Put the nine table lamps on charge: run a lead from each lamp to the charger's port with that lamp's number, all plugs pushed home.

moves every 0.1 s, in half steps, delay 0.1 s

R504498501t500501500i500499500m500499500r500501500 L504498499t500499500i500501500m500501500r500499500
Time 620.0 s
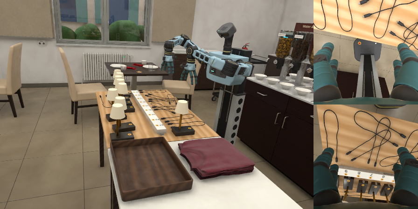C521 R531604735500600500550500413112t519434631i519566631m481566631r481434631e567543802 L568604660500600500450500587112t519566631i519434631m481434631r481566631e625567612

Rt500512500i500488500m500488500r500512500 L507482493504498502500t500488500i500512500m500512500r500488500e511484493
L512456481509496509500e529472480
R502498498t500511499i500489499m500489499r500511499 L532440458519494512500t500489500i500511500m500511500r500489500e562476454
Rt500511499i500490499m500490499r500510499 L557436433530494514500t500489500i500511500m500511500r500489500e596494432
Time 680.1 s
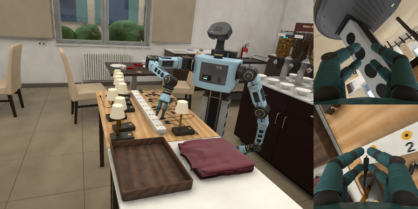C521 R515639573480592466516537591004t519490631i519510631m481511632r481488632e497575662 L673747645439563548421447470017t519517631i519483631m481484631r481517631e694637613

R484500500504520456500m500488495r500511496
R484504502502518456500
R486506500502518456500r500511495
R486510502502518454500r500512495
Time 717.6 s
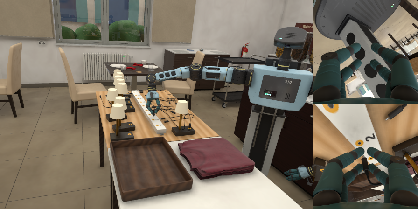C521 R506643593516587454597478490004t519490631i519510631m481512632r481488632e572579622 L753747580433563539426447459017t519517631i519483631m481484631r481517631e779637550

hold
Rr500523489
hold
Rm500478489r500523488
Rr500524488
hold
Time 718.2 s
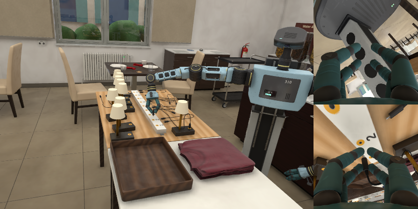C521 R506643593516587453597477490004t519490631i519510631m481512632r481488632e572580621 L753747580433563539426447459017t519517631i519483631m481484631r481517631e779637550

R504498499
Rm500477489r500525487
hold
Rm500477488
hold
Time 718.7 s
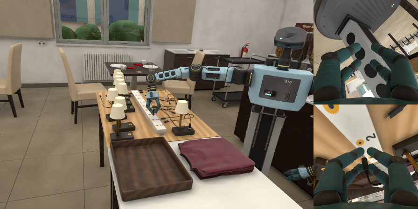C521 R506643593516587453597477490004t519490631i519510631m481512632r481488632e572580621 L753747580433563539426447459017t519517631i519483631m481484631r481517631e779637550

Rm500476488r500526486
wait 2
R505518511501502506500m500476487
R505536521501502510500m500475487r500527486
R505540521501502510500r500527485
R504530515501500508500
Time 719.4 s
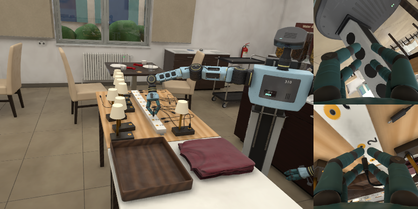C521 R506647595513587453597480490004t519490631i519510631m481511632r481488632e573579624 L753747580433563539426447459017t519517631i519483631m481484631r481517631e779637550

R503520506
R504514502r500528485
R502512500m500474486
R502510498r500528484
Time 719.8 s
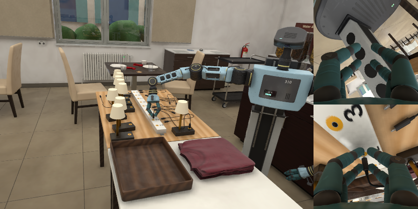C521 R506650596510588453598483490004t519490631i519510631m481512632r481488632e574580626 L753747580433563539426447459017t519517631i519483631m481484631r481517631e779637550

hold
hold
Rm500473486r500529484
Rm500473485r500529483
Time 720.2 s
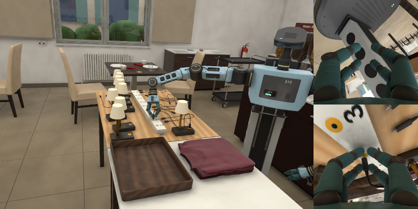C521 R506651596510588453598483490004t519490631i519510631m481511632r481489632e574580625 L753747580433563539426447459017t519517631i519483631m481484631r481517631e779637550

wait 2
R502500502504498499500
R502500502508498499500m500472485r500530483
R502500502516496498500m500472484r500530482
R502498500523496497500
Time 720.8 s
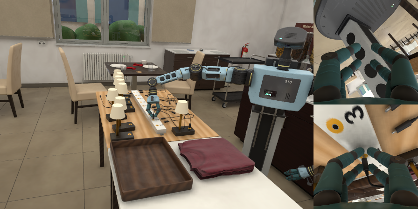C521 R506651597511589456598483490004t519490631i519510631m481511632r481489632e573580624 L753747580433563539426447459017t519517631i519483631m481484631r481517631e779637550

R500496498527494497500
R500496498529494498500m500471484
R500496498527496497500r500531482
R500498498522496499500r500531481
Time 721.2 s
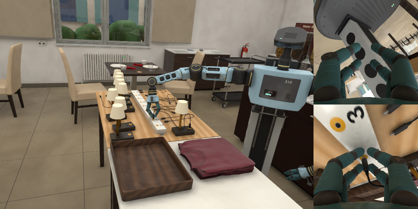C521 R506651596514594469598483490004t519490631i519510631m481512632r481489631e572580621 L753747580433563539426447459017t519517631i519483631m481484631r481517631e779637550

R502502500510498499500m500471483
R504506502500500500500
R503512504m500470483r500531481
R503516506
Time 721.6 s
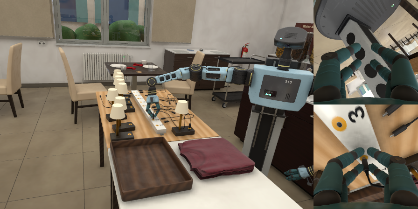C521 R506651596514595472598483490004t519490631i519510631m481512632r481489631e572580620 L753747580433563539426447459017t519517631i519483631m481484631r481517631e779637550

R503518504498500500500m500470482
R502518502m500469482r500531481
R501516496r500531481
R501514492r500531481
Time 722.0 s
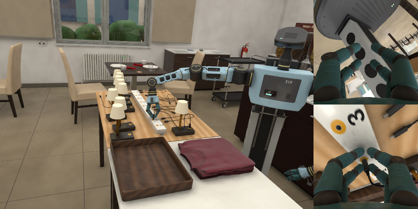C521 R506652597513594470598483490003t519490631i519510631m481512632r481490630e572580620 L753747580433563539426447459017t519517631i519483631m481484631r481517631e779637550

R501512494m500468481
R502510498
R502504500t500499501m500467480r500531482
R504500501t500498501
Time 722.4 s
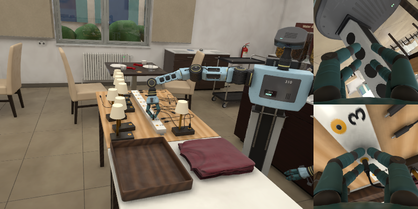C521 R506653597513595470598483490003t518491630i519510631m481512632r481490630e572580620 L753747580433563539426447459017t519517631i519483631m481484631r481517631e779637550

R502496500m500466480
R502492500t500498501m500466479r500531482
Rt500498501
hold
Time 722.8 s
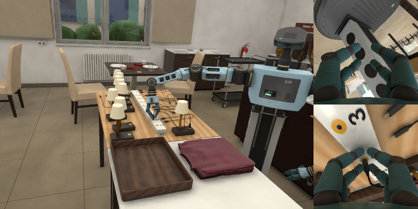C521 R506652597514595471598483490004t518490631i519510631m481512632r481489631e572580621 L753747580433563539426447459017t519517631i519483631m481484631r481517631e779637550

hold
Rm500466478
Rt500501499m500466478r500533481
hold
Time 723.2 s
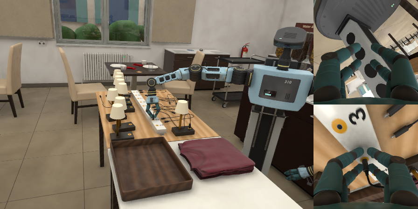C521 R506652597514595471598483490005t518489632i519510631m481511632r481489632e572580621 L753747580433563539426447459017t519517631i519483631m481484631r481517631e779637550

R504494501502500500500
R506494499506500503500m500466477r500533480
R506492499511498506500m500465477
R504494499
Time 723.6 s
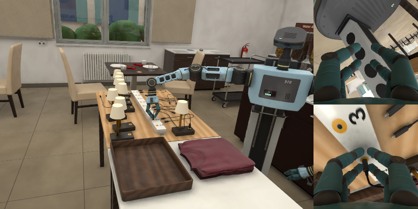C521 R506652597513596474598484490004t518490631i519510631m481511632r481489632e573579622 L753746580433563539426447459017t519517631i519483631m481484631r481517631e779637550

R504498501
R504502502r500534479
R503508504m500465476
R503512504
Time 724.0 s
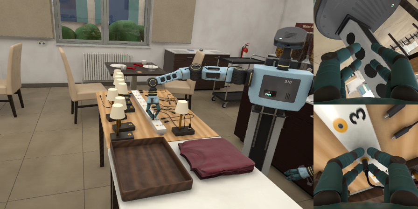C521 R506652597512596476598486490004t518490631i519510631m481511632r481489632e573579623 L753747580433563539426447459017t519517631i519483631m481484631r481517631e779637550

R504514502r500534478
R502514496
R503512492
R502508496r500534478
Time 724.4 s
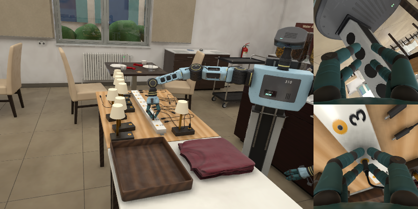C521 R506653597511596476598486490003t518491630i519510631m481511632r481489632e572580622 L753747580433563539426447459017t519517631i519483631m481484631r481517631e779637550

R502508500t500499501
R502504500
R502498500r500535477
R502494500m500464475
R502492500t500498501
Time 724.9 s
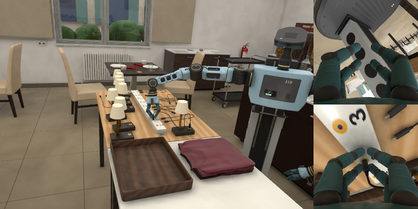C521 R506653597512596476598486490003t518491631i519510631m481511632r481489632e573579622 L753747580433563539426447459017t519517631i519483631m481484631r481517631e779637550

hold
R504492499t500499500
Rt500500499
Rr500536476
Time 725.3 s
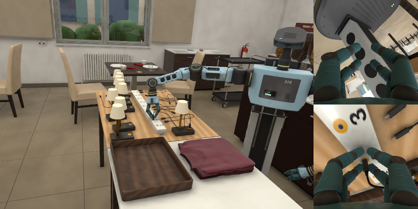C521 R506652596512596477598485490005t518489631i519510631m481511632r481489632e573579623 L753747580433563539426447459017t519517631i519483631m481484631r481517631e779637550

Rt500501500
R504494501500500500500
hold
R504498501
R504500501t500494500i500506500m500469478r500531478
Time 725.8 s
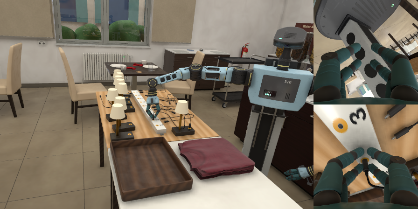C521 R506652596512597477598485490004t518490631i519510631m481511632r481489632e573579622 L753746580433563539426447459017t519517631i519483631m481484631r481517631e779637550

Rt500483500i500517500m500481484r500519484
R504500501m500484486r500516486
Rt500485500m500487488r500513488
Rt500487501m500490491r500512491
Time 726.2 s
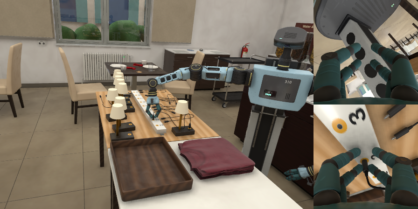C521 R506653596512597477598485490024t518482630i519522631m481511629r481488629e573579622 L753747580433563539426447459017t519517631i519483631m481484631r481517631e779637550

Rt500487501m500493493r500509493
Rt500489502m500496496r500507495
Rm500498498r500505497
Rt500491502m500501500r500502499
